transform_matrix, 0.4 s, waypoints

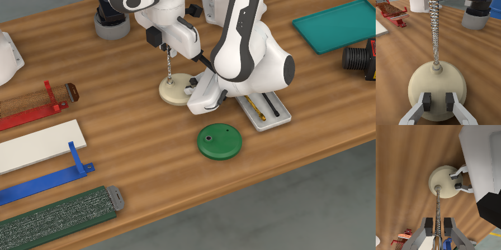R 285 86 143, 0 0 -100, 91 42 0, 16. L 321 136 31, -56 -67 -49, -77 64 0, 22. Camera 1402 -206 1188, -63 19 -76, 31 95 -2
right matrix: -0.424 0.906 0.001 0.285 0.906 0.424 -0.003 0.086 -0.003 0.000 -1.000 0.143; gripper: 0.016
left matrix: -0.318 -0.766 -0.559 0.321 -0.379 0.643 -0.665 0.136 0.869 0.001 -0.495 0.031; gripper: 0.022

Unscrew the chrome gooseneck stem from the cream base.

right matrix: 0.361 0.933 -0.002 0.285 0.933 -0.361 -0.004 0.086 -0.005 0.000 -1.000 0.142
left matrix: -0.318 -0.766 -0.559 0.320 -0.384 0.643 -0.663 0.136 0.867 0.004 -0.498 0.027
